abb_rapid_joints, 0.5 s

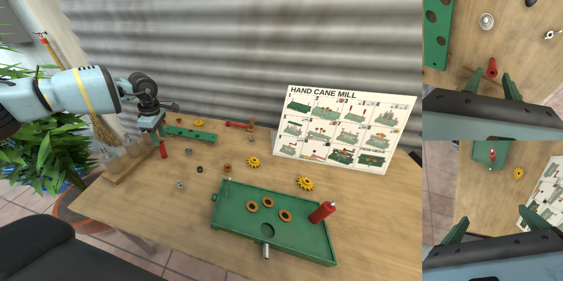R joints 2 135 38 93 129 -89 88, 490 -349 308, -1 -1 -100, 86 51 -1, 110. L joints 136 53 -110 90 -80 83 -45, 558 348 109, 1 0 -100, -98 -18 -1, 44. Torso joints 365. Base. Head 17 41. Camera 209 25 474, 72 22 -66, 29 -96 0
T_ROB_R: MoveAbsJ [1.7,135.2,38.3,92.9,128.6,-89.5,87.8], vmax, fine, tool0;
T_ROB_R: g_MoveTo 110.0;
T_ROB_L: MoveAbsJ [136.3,52.7,-110.0,90.2,-80.4,82.9,-44.6], vmax, fine, tool0;
T_ROB_L: g_MoveTo 44.4;
Set_torso [364.9];
Set_base [0.0,0.0,0.0];
Set_head [17.1,41.2];

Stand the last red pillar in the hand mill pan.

T_ROB_R: MoveAbsJ [1.6,135.3,38.3,92.9,128.6,-89.5,87.8], vmax, fine, tool0;
T_ROB_L: MoveAbsJ [134.2,52.5,-110.4,90.1,-81.7,80.8,-44.4], vmax, fine, tool0;
